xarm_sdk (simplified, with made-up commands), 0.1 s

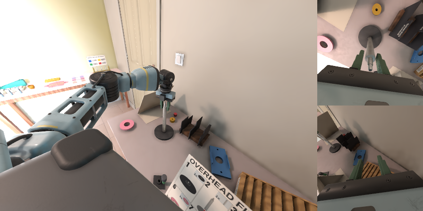R 491 -295 323, 68 48 -56, 58 -82 0, 42. L 587 345 243, 0 0 -100, 7 -100 0, 36. Base. Head 36 35. Camera 108 51 654, 66 48 -58, 58 -81 0
right.set_servo_cartesian([491.5, -294.6, 322.6, -179.8, -55.8, 35.1])
right.set_gripper_position(321)
left.set_servo_cartesian([587.2, 345.2, 242.7, 179.8, 0.1, 3.8])
left.set_gripper_position(275)
base.move(0.0, 0.0, 0.0)
head.move(35.8, 35.1)

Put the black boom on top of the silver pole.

right.set_servo_cartesian([491.7, -294.5, 322.6, -179.8, -55.8, 35.0])
left.set_servo_cartesian([587.2, 345.2, 242.7, 179.8, 0.1, 4.8])
base.move(-0.1, 0.0, 0.0)
